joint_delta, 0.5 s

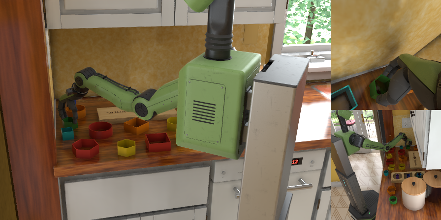R joints 51 9 53 -68 10, 735 -266 39, 0 0 -100, 97 -26 0, 51, tips 15 12 125, 24 76 126, 6 78 125, -10 40 64. Torso joints 750. Base. Camera -222 901 710, 38 -84 -39, -91 -42 2

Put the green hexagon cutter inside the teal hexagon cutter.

R513503537451497484t501511499i499492499m500493499r500500494 B500500500
